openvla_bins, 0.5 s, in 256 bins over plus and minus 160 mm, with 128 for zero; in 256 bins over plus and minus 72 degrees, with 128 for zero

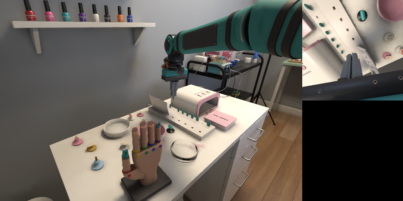R 109 -34 759, 1 91 42, -93 16 -33, 1. Camera 435, -1 -91 -42

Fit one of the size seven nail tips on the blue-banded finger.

108 129 52 129 160 143 0
